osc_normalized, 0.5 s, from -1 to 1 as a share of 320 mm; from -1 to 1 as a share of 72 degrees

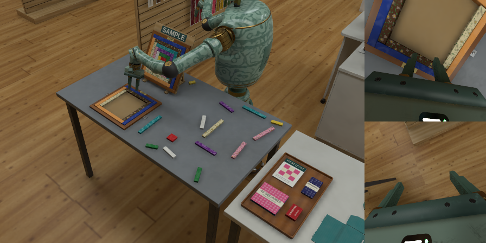R 492 -516 155, 33 -19 -93, -43 -90 3, 110. L 518 451 75, 0 30 -95, 100 3 1, 38. Base. Camera -471 1832 1313, 32 -67 -67, -90 -43 0

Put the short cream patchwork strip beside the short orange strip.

[0.000, 0.000, 0.000, 0.000, 0.000, 0.000, -1.00, -0.375, 0.037, 0.002, 0.069, 0.022, 0.527, 0.30, 0.000, 0.000, 0.000]
